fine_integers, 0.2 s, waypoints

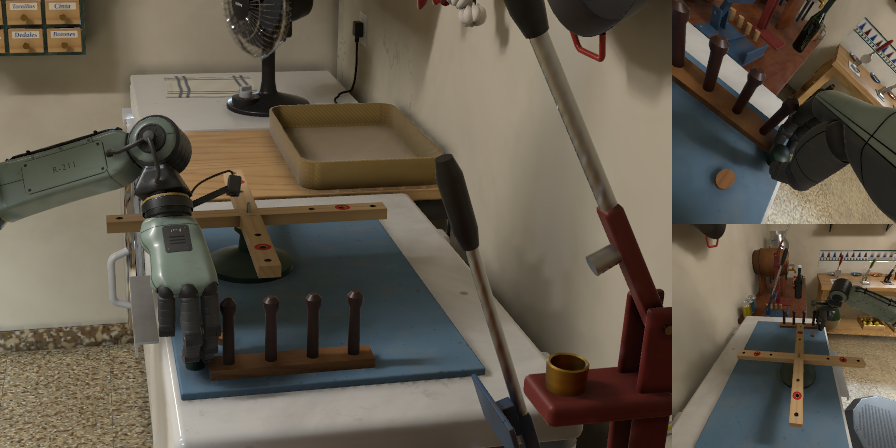R 562 -96 45, 0 0 -100, 32 -95 0, 22, tips 20 36 148, 31 78 149, 8 77 149, -13 48 78. Base. Camera 758 -1337 681, -1 94 -35, 100 2 3
56168,-9555,4517,-30998,-5021,21,2213,1979,3598,14814,3099,7752,14943,780,7690,14925,-1332,4836,7774,0,0,0

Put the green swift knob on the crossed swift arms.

56154,-9556,6392,-31000,-5021,18,713,2191,6239,13897,2892,6609,14577,748,6438,14471,-1331,4835,7340,72,0,-9
